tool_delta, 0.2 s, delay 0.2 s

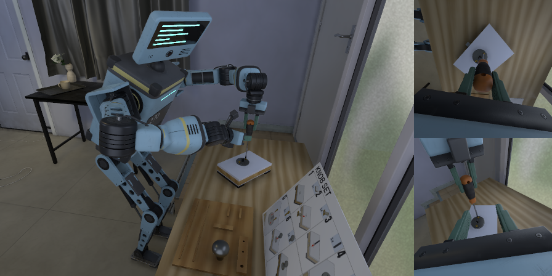R 158 448 873, 62 38 69, 76 -8 -64, 52. L 210 457 992, -2 100 0, 93 1 -36, 32. Base. Camera 692, 1 47 88, 100 -3 0

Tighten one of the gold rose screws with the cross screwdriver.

R500500500 L499501506500501573468 B500500500
